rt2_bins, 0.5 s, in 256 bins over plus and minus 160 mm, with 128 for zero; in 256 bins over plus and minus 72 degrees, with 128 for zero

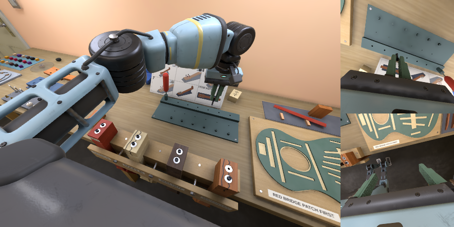R 291 -365 302, 0 0 -100, 0 -100 0, 110. L 604 -10 122, -2 0 -100, -13 99 1, 9. Base. Head 20 48. Camera 189 27 446, 63 23 -74, 34 -94 0

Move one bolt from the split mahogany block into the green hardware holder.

0 128 128 128 128 128 128 0 148 133 99 128 128 117 254 128 128 128 128 128
